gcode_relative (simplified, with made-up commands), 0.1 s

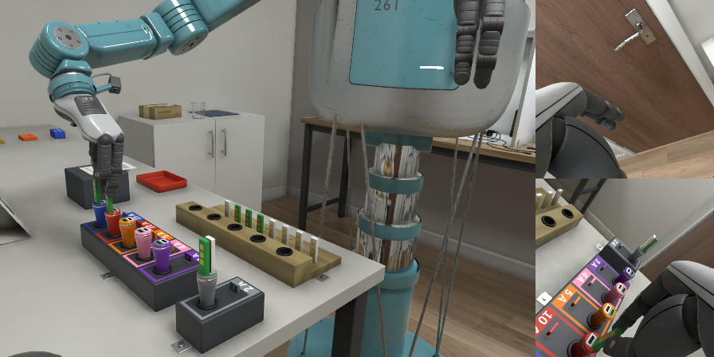R 502 -372 120, 1 2 -100, 40 91 2, 0, tips 16 36 124, 16 57 126, 7 45 62. L 463 93 310, 0 0 -100, -100 0 0, 96, tips 15 12 123, 21 -106 124, 4 -106 125. Base. Camera 947 70 313, -89 -36 -28, -39 92 4

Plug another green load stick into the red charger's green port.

T1 G91 G1 X0.5 Y0.6 Z2.8 A0.0 B0.0 C0.0 S0.4
T1 M100 (thumb) -0.5 -9.1 3.0
T1 M100 (index) -1.5 9.6 3.5
T1 M100 (middle) 0.0 0.0 1.2
